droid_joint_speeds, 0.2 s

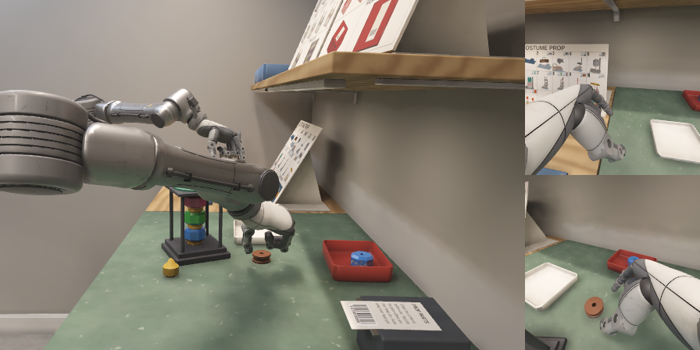R joints 90 79 -96 92 -80 27 -128, 704 -264 49, 10 52 -85, 98 -18 1, 37, tips 13 14 134, 16 88 136, 6 47 80, -11 43 71. L joints 88 65 -73 103 75 -50 84, 755 150 162, 7 -53 -84, -99 -12 0, 40, tips 12 -12 134, 16 -89 135, 7 -47 80, -11 -43 71. Torso joints 520. Base. Camera 352 -1077 360, 38 91 -18, 93 -38 3

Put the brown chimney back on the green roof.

[0.02, -0.20, -0.08, -0.01, -0.25, -0.06, 0.35, 0.64, 0.000, 0.000, 0.000, 0.000, -0.008, 0.000, 0.000, 0.000, 0.000, 0.000, 0.000, 0.000, 0.00, 0.00, 0.00, -0.01, 0.00, 0.00, 0.00, 0.62, 0.000, 0.000, 0.000, 0.000, 0.000, 0.000, 0.000, 0.000, 0.000, 0.000, 0.000, 0.000, 0.000, 0.000, 0.000, 0.00]
